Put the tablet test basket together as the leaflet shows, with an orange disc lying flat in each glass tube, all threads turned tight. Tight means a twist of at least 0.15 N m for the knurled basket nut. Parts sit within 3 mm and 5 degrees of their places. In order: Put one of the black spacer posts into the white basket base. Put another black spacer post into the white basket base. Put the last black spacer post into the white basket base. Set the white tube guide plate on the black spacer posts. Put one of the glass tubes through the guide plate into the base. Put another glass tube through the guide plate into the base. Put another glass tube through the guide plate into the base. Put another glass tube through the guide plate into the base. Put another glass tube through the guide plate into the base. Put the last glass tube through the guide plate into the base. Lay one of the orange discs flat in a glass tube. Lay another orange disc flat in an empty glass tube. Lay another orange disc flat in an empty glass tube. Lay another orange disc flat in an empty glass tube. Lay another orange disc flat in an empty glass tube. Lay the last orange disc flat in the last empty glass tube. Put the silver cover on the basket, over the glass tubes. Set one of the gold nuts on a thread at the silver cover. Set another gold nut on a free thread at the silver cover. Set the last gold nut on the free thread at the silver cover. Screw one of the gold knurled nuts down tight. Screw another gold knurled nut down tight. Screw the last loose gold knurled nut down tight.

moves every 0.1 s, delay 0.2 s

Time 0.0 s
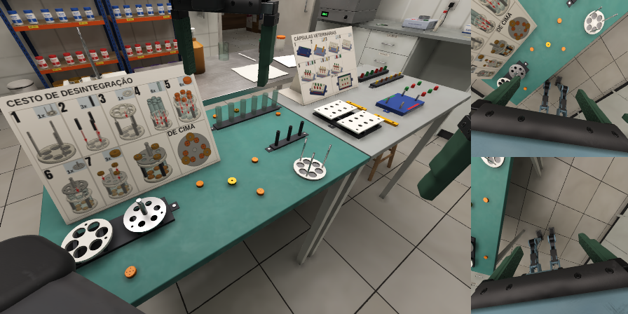C541 R564541278500600500592500460110e618504226 L497528329499600500592500460110e425498310 E523541

hold
R500497500e502505504 L500497500e501504504
R499490499e503511511 L500490499e503507509
R499482499501500500500e503509514 L499482499501500500500e505504510
R500476500e500503513 L499475499e506498508
R500471499e497497512 L499470499501500499500e507490503
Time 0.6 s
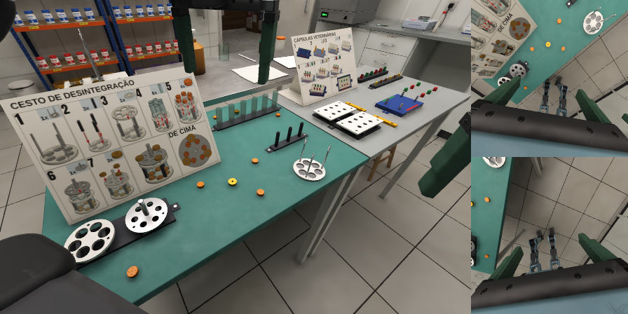C541 R564541279500600500592500461110e619509229 L497527329499600500592500460110e426502313 E523541

R499474499500500499500e495494509 L500473499e505485499
R499478499e495491505 L500477499e503481496
R500479500e496489502 L500479499e501479494
R500480500500500500500e495489500 L500480500501500500500e501479493
